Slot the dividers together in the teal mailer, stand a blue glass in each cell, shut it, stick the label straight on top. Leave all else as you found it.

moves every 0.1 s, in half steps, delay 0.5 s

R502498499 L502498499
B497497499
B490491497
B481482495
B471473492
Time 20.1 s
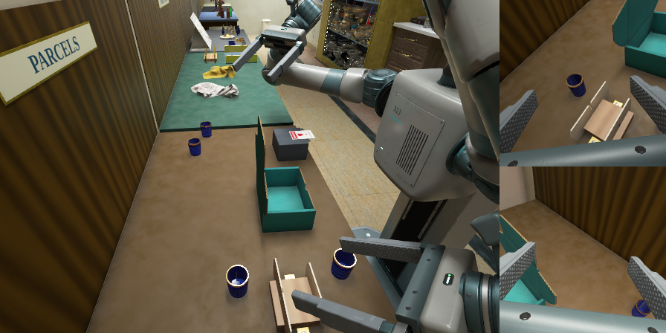C537 R501554433437545437430500571128e530582534 L527590306435553555569511571128e560498332

B463465490
B458460488
B455458487
B454457487
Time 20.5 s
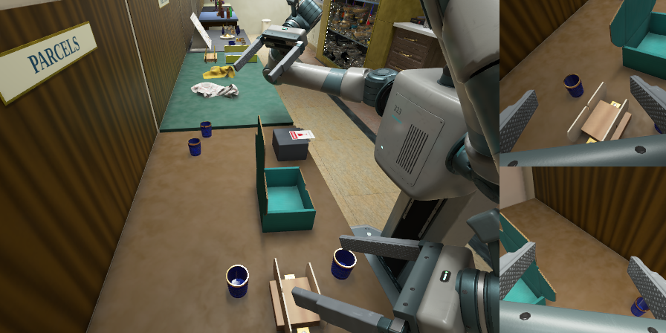C537 R503554436436546438430500572128e532582536 L528590309436553556570510571128e561498334

B455458487
B458461488
B463467489
B471473492
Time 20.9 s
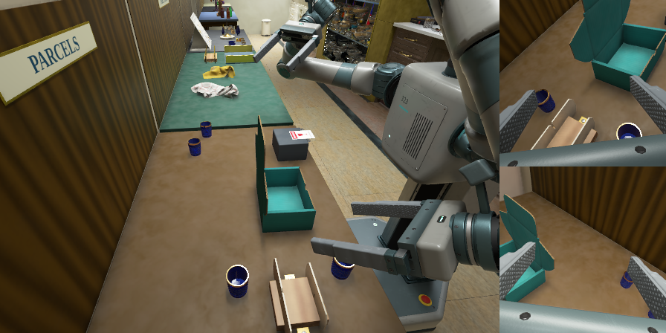C537 R519554458434545440433500574128e548581555 L540589331437553557572511569128e572498352

B480481494
B490490497
hold
hold
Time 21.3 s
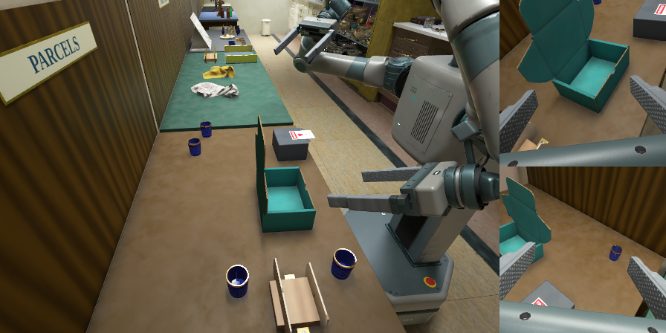C537 R537554483432545442435500576128e570582579 L553589355439553559574511566128e586498375

R503498497
hold
hold
hold
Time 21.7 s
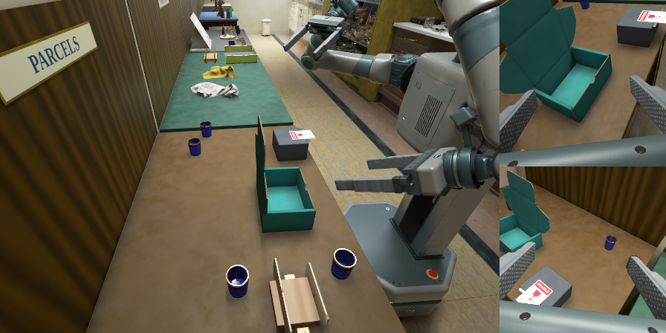C537 R544554493431545443436500577128e581582590 L559589364440553560575511565128e593498386

hold
R495502498500502500460 L501498496497500499460
R461524499502508495460 L494490479487502492460
R423548500505514490460 L487482458473504484460
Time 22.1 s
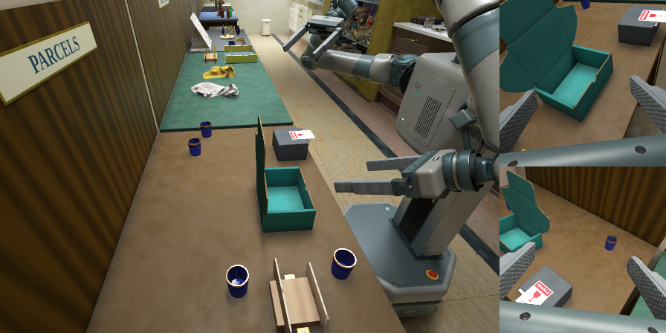C537 R544554492431546443436500577128e581582590 L558589364440553560575511565128e593498386

R392568501507518485480 L480478444462508477460
R377578502507522483500 L478478438457508475463
R375580500507522483500 L480476439457508475500
R377580500508524482500 L483476440457506475500
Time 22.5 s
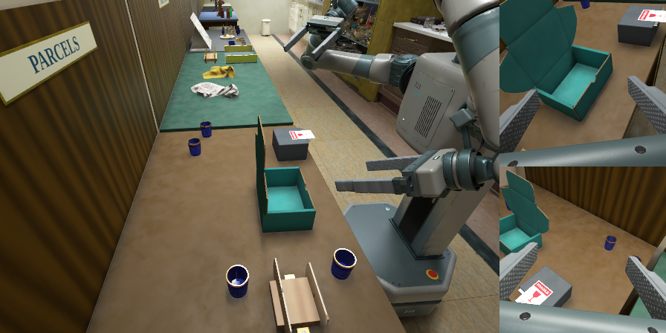C537 R543554492431546444437500578107e581582590 L558589363441554560575511565107e593498386

R377578500509524484500 L485476441457506475500
R377578500509524484500 L485476441455508476500
R375578502507524485500 L485478441455508476500
R375578502507524485500 L486478443457508475500e476530540
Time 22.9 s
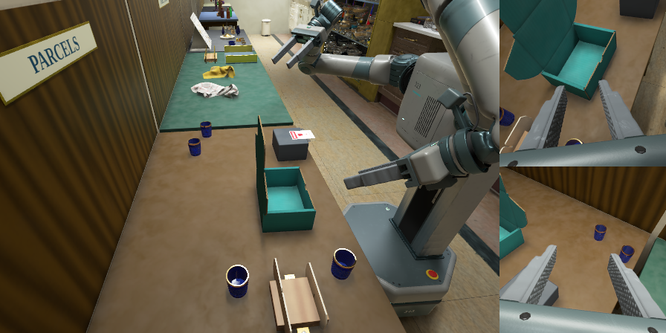C537 R526565492430554452445503583071e578586586 L555586354451572549579514559045e592499395

R377578502509524484500 L487478445457506475500
R377578500509524484500 L487476445457508475500
R379576499509524484500 L489476445457508475500
R377576502507524485500 L489474445457508475500
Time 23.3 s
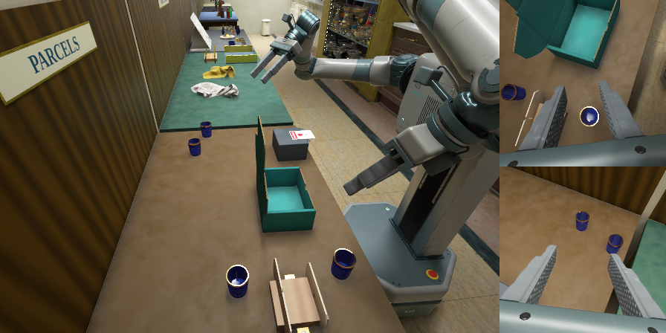C537 R505578492431563464457504590071e572591578 L552582345464588531584516552045e589502404

R377574502507524485500 L489476446455508476500
R377574502507524485500 L487474447455508476500
R379574501507524485500 L488472449455508476500e473548527
R386570501507522485500 L488472449457508475500e474548522
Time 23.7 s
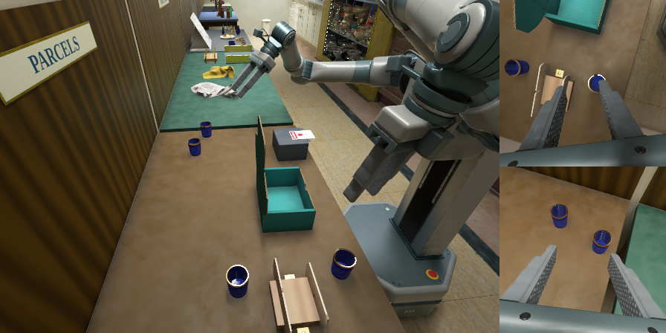C537 R484592492434571476469503595071e566593568 L550579336479597509588515544045e585507411

R419548499505516490500 L490472448457506475500e473550520
R458524500 L489470446457508475500e469558520
L490470448457508475500e460576519
L488466449455508476500e459584515
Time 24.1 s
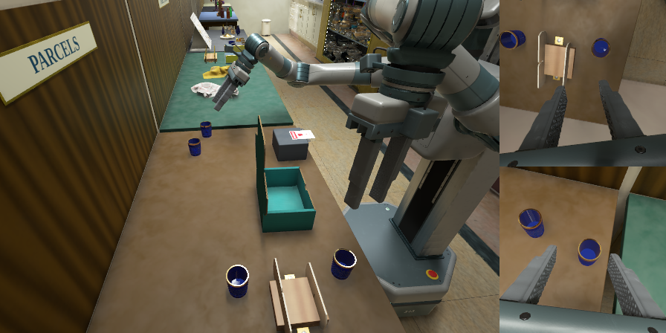C537 R463605493439578487482502598071e559593555 L547575327493599485592512537045e580515416

R502496499501500502500 L488466449455508476500
R502498499 L486468450454508474500
L486466450456508473500
L486464450456508473500
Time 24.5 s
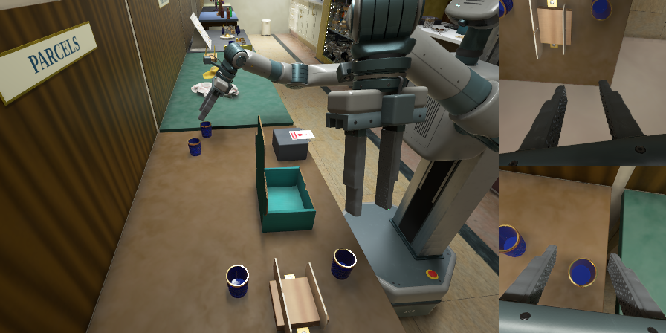C537 R450614492444583494491500600071e554589540 L545570318506592462595506530045e576522420

L486462448457508475500e469584496
L484462448455508476500e464604489
L481462447455508476500e464616481
L481460447455508476500e463626469
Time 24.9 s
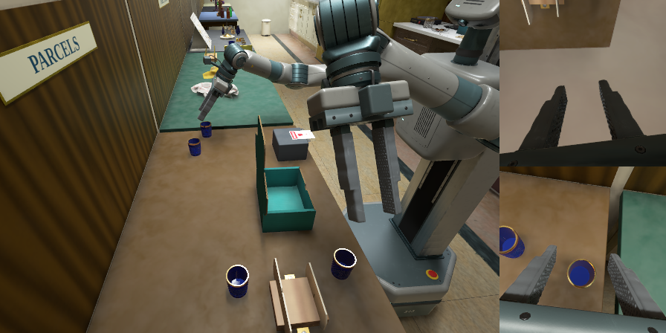C537 R450613493443582495491500600071e554589540 L543565310516578440597499525045e570535423

L479458446456508473500e471628460
L479456446456508473500e473628448
L479456446454508474500e477622442
L477454447455508476500
